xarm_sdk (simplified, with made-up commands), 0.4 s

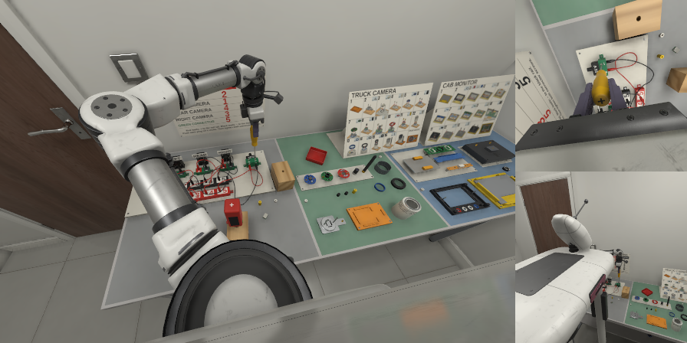R 777 -111 209, 1 -3 -100, -100 -3 -1, 27. Base. Head -11 52. Camera 243 -15 654, 60 -12 -79, -20 -98 0
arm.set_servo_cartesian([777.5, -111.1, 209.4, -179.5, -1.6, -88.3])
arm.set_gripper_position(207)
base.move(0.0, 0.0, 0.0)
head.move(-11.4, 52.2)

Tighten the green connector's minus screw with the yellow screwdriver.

arm.set_servo_cartesian([777.3, -111.3, 202.5, -179.6, -1.7, -105.2])
arm.set_gripper_position(2)
base.move(0.2, 0.0, 0.0)
head.move(-11.3, 52.2)
